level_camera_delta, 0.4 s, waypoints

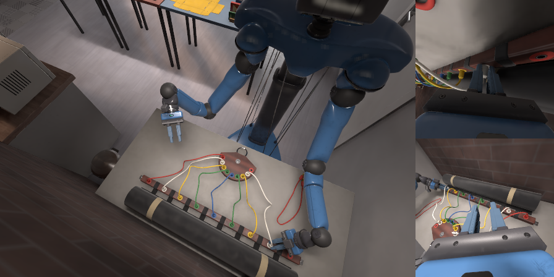R -155 775 364, 14 42 -89, -99 0 -16, 27. L 297 1031 -70, -68 71 -17, 24 0 -97, 14. Base. Camera 1080, -1 90 43, 100 1 0

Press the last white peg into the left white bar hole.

R500500501 L500497501500500500513 B500500500
